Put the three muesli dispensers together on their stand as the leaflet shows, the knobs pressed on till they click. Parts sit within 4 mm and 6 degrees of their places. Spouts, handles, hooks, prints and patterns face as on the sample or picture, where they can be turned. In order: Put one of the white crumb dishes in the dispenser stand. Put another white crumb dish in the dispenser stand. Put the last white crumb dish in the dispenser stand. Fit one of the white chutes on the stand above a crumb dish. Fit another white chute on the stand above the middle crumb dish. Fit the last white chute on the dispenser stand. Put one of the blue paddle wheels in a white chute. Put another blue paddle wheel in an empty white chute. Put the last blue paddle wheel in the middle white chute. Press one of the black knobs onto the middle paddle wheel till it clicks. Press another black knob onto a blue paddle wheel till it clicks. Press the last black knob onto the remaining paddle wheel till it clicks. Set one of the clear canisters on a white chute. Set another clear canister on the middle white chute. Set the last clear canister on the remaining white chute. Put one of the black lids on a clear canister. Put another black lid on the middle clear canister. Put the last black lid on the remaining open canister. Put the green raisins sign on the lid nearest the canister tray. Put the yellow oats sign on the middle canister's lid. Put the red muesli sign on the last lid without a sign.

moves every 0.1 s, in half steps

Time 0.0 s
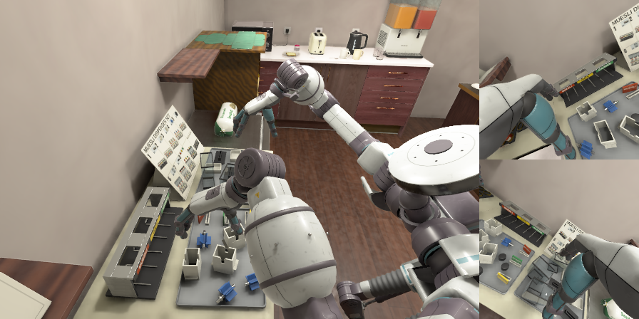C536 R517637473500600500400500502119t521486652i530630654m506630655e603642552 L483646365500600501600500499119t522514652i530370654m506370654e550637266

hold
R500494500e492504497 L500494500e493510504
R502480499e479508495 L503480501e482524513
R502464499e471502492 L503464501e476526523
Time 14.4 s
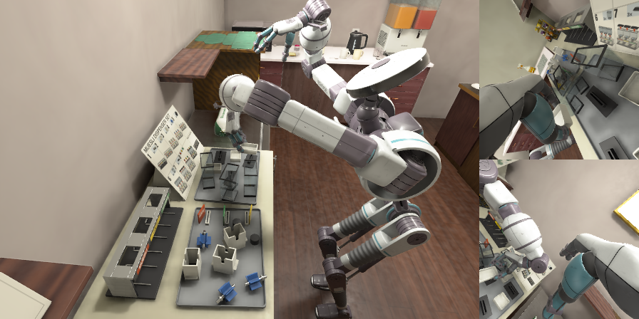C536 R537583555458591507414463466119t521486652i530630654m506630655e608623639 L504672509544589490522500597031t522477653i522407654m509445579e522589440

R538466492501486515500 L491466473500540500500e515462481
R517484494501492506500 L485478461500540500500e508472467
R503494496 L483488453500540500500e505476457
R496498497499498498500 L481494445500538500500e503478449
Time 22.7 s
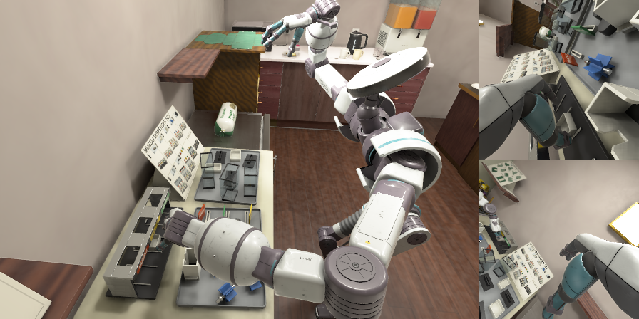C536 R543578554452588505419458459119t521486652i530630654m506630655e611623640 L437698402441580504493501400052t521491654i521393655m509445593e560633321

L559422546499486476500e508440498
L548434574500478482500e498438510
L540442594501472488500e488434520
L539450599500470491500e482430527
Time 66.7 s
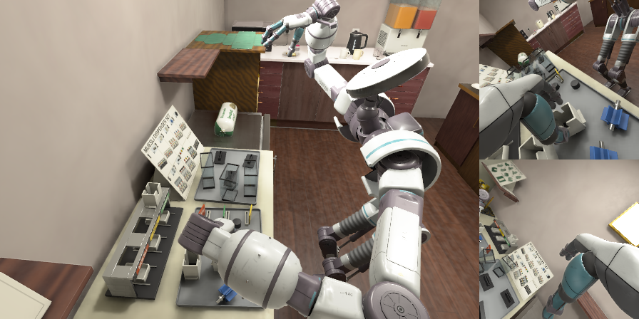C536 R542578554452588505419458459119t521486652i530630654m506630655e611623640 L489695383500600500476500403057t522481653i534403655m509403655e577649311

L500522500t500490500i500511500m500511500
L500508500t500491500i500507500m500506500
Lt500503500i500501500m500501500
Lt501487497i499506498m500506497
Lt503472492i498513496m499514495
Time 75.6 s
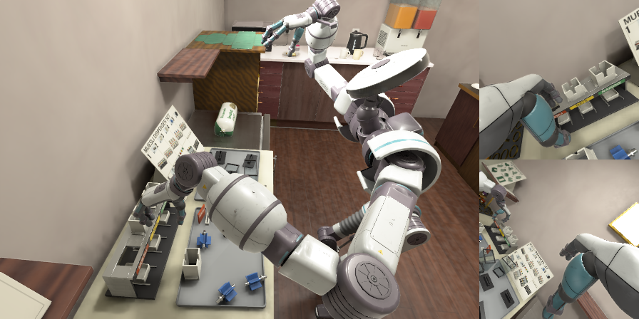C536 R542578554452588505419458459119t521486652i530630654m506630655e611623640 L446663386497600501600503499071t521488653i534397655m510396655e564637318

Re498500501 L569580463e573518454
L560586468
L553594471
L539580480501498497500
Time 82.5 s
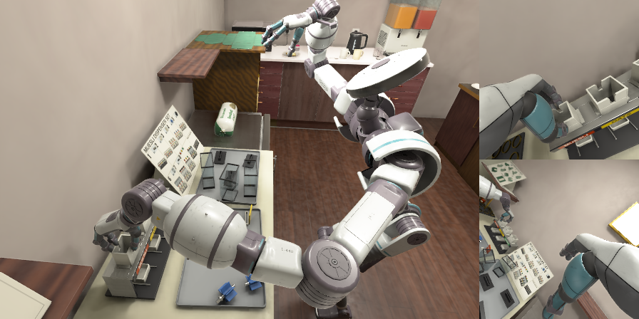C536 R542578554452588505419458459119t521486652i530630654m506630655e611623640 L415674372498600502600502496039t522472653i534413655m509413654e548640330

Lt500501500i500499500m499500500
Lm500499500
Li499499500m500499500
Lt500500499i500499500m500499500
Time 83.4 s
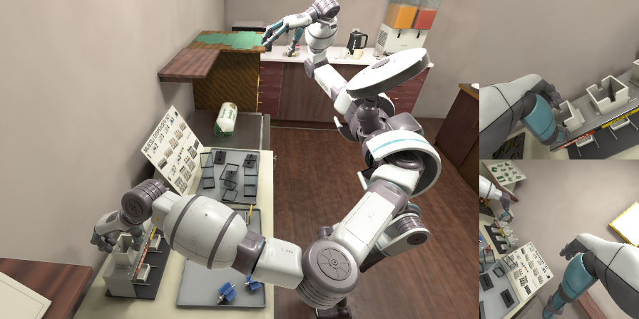C536 R542578554452588505419458459119t521486652i530630654m506630655e611623640 L415674372498600501600502496058t522482653i533404655m509403655e548640330

Lt500501500
hold
hold
L500496500
L500480500
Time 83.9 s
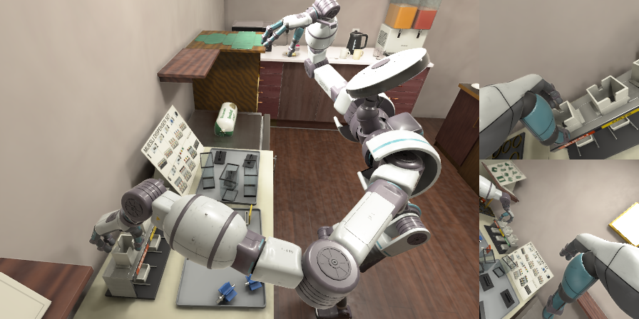C536 R542578554452588505419458459119t521486652i530630654m506630655e611623640 L415674372498600501600502496064t522484653i534400655m509399655e548640330

L500462500
L500452500
L500454500
L500472500
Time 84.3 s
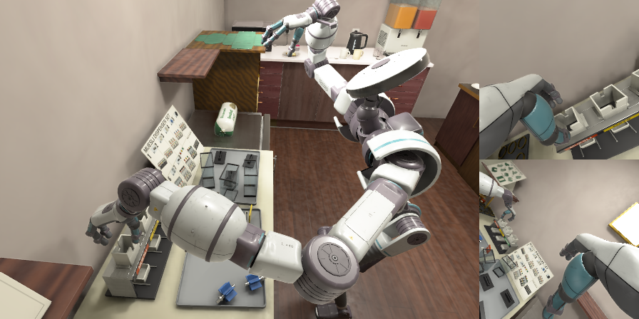C536 R542578554452588505419458459119t521486652i530630654m506630655e611623640 L415665372498600502600502496064t522484653i534400655m509399655e547637331

L500490500
hold
hold
Lt500501500i500499500m500501499
Lt499507501i497491501m499514494
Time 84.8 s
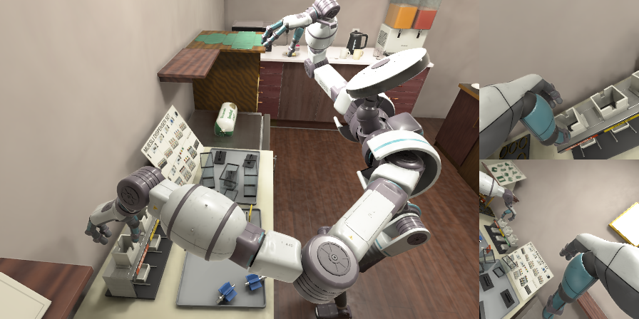C536 R542578554452588505419458459119t521486652i530630654m506630655e611623640 L415664372498600502600502496065t522485653i534399655m509400654e547637331

Lt499517501i493481501m498536475
Lt500525499i493476499m499543452
Lt500522498i492480497m501530448
Li494489497m502512468
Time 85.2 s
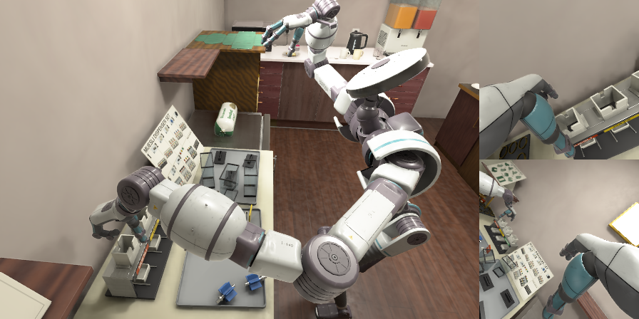C536 R542578554452588505419458459119t521486652i530630654m506630655e611623640 L415664372498600501600502496082t521511653i525372654m508445602e547637331

Lm501501485
Lm500500494
Lt500501500
L506498504500496500500t500493501i499503501
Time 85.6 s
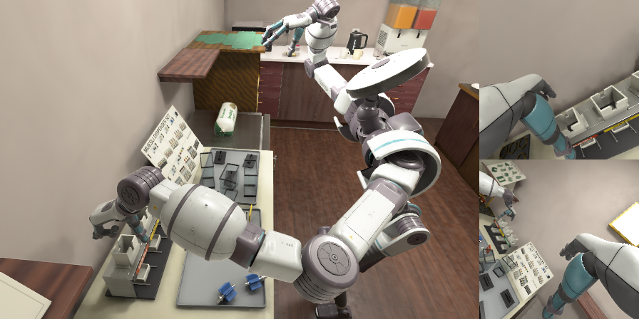C536 R542578554452588505419458459119t521486652i530630654m506630655e611623640 L415664372498600502600502496086t521514652i522370653m508445593e547637331

L517496512500488500500t500491501i499507502
L532492520500478500500t501494501i500510502
L548490529500470500500t501496501i500504501e517488485
L558488536500464500500i500504500e517484485
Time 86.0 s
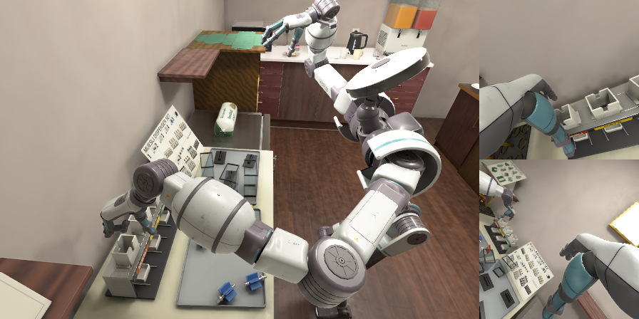C536 R542578554452588505419458459119t521486652i530630654m506630655e611623640 L422662377497600502599502513074t522506653i521379655m508445593e550636329

L562488538500462500500t500499500e511484490
L562494538501460497500
L558490540501460497500
L560494539500460496500t500500499
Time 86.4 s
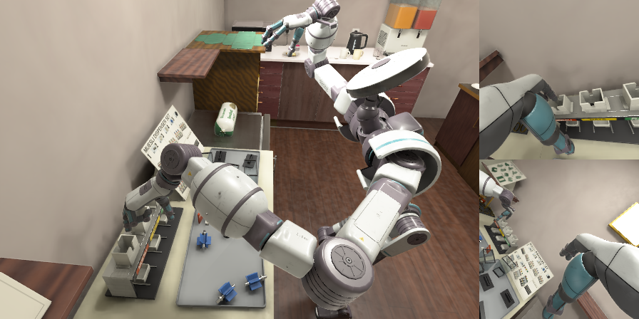C536 R542578554452588505419458459119t521486652i530630654m506630655e611623640 L435661385497600502591502541071t522505653i521381655m508445593e552634327

L561496541498462496500t500496501i501506501m500500499
L561496541498462496500t500499500i500499500m500501500
L562498543498460496500i500499500e480486519
L557506538498460496500
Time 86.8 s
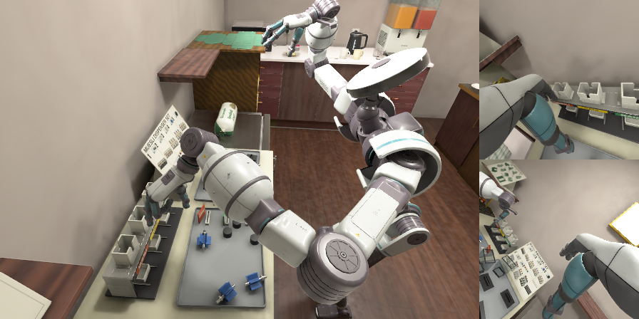C536 R542578554452588505419458459119t521486652i530630654m506630655e611623640 L448660393497600501576502565069t522503654i521381655m508446593e549632329

L551518535499460498500
L543538528500462496500m500499500e476500523
L534552523500462496500e479484522
L530562519500460496500e481476521
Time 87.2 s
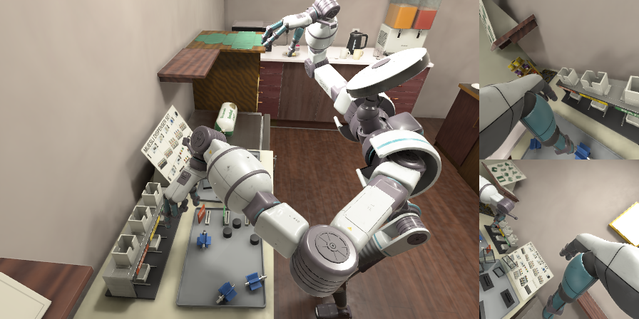C536 R542578554452588505419458459119t521486652i530630654m506630655e611623640 L456668399497600501555501583070t522504653i521381655m508445593e546631333

L527564518499460498500e480470523
L527566518499460498500e478472527
L527564518501460497500e478476527
L529566517501460497500e477474530
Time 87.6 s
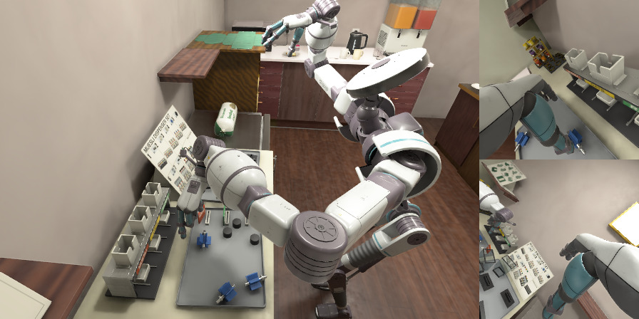C536 R542578554452588505419458459119t521486652i530630654m506630655e611623640 L462682402498600501529500596070t522504653i521381655m508445593e541626338

L526562516501462497500e476472532
L526562516499462498500e474474533
Re503500501 L529566517499462498500e476476537
L523560515499468498500e480474532
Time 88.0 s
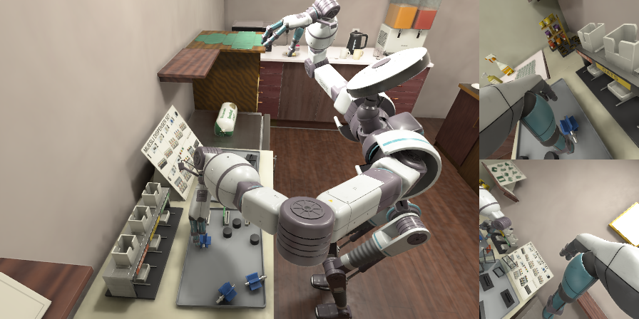C536 R542578554452588505419458459119t521486652i530630654m506630655e611623640 L467695406498600500502500600070t522504653i521381655m508445593e537621344

L513552509502478499500e483478529
L506540504e492486515
L503518501500496500500
hold
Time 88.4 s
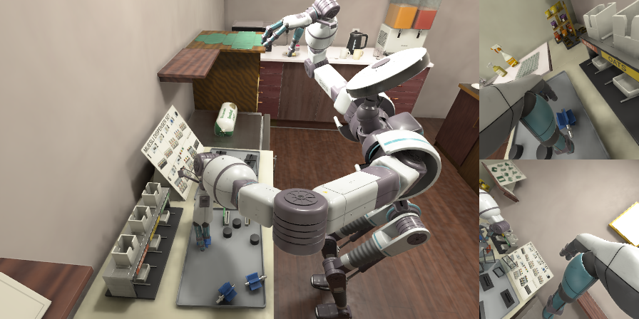C536 R542578554452588505419458459119t521486652i530630654m506630655e611623640 L469702407498600500495500600070t522504653i521381655m508445593e534617348

hold
hold
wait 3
L500518504502502499500t500497500i500502500
L500534509t500493500i500506500
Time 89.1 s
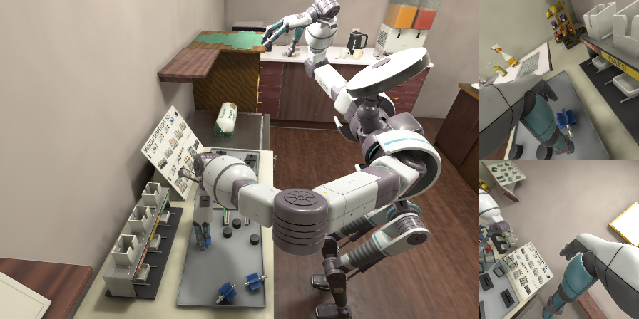C536 R542578554452588505419458459119t521486652i530630654m506630655e611623640 L469703407499600500495500600069t522503653i521382655m508445593e534618348

L499546507t500490500i500509500
L497540504t500489500i500510500
L500528500t500489500i500510500
Lt500498500i500501500
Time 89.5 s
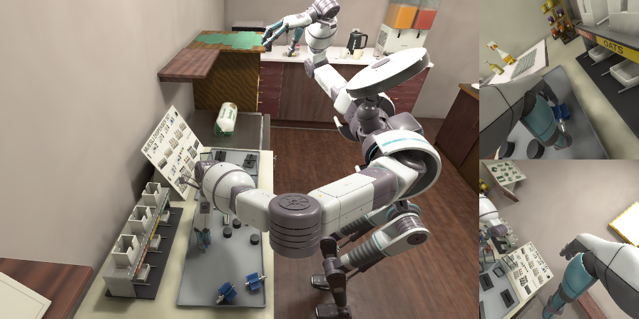C536 R542578554452588505419458459119t521486652i530630654m506630655e611623640 L468711408499600501496499600051t522491653i521393655m508445593e533622349

Lt500494500i501506500m500500497
Lt500488500i501512500m500501496
Lt500484499i501516499
Lm501500496
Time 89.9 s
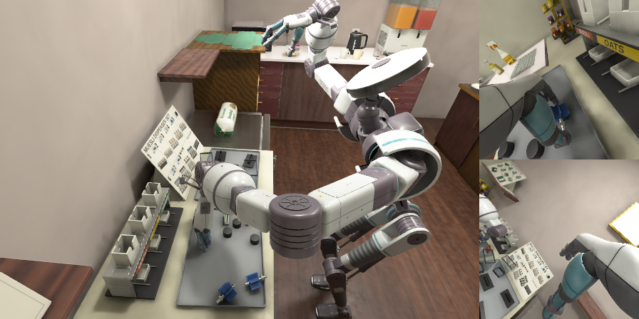C536 R542578554452588505419458459119t521486652i530630654m506630655e611623640 L469711408499600501496499600048t522489654i522395655m508446590e533622349

Lt501483499i501516499m501500496
Lm500500496
L500496500t501483499m500500496
L500478500e503486496
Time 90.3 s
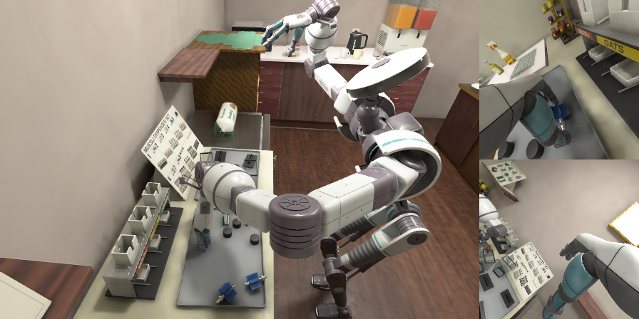C536 R542578554452588505419458459119t521486652i530630654m506630655e611623640 L469711408499600501496499600047t522488653i521396655m509446585e533622349

L497458504500504500500i502516499m500500496e506472499
L487442511500516500500
L478440518500528500500m500500496
L471442522500534500500
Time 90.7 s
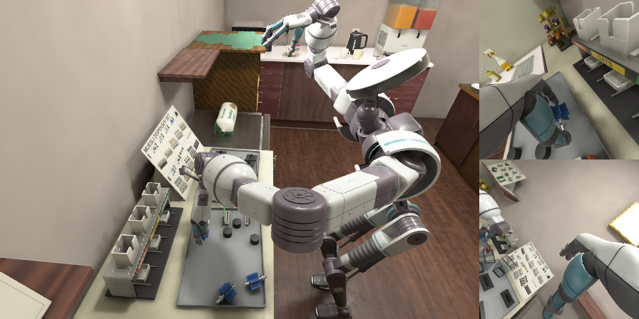C536 R542578554452588505419458459119t521486652i530630654m506630655e610623640 L466700410499600501506499600047t522488653i522396655m509446581e534617349

L470450524500538500500
L468454525500538500500i501516499m500498499e504470504
L468456525500538500500e507470501
L467454523500538500500e507472501
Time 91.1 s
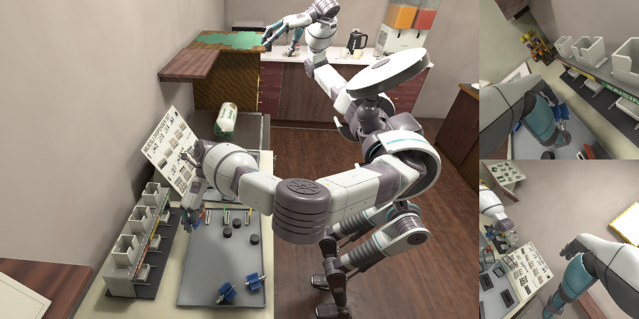C536 R542578554452588505419458459119t521486652i530630654m506630655e610623640 L460690415500600501533499595048t522488653i522396655m509444579e534611350

L469456522500538500500
L469452522501538502500
L470454524501540502500
L470454524501540502500
